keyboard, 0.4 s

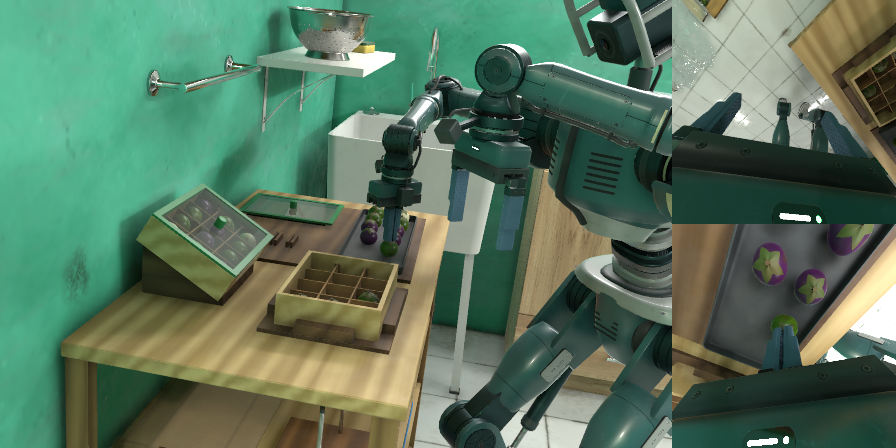R 163 498 1550, 1 100 1, 84 -1 55, 2. L 220 288 971, 0 100 0, -39 0 92, 110. Base. Camera 1318, 3 30 95, 100 -9 0

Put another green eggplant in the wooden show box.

R> a4 r22 s7 x2
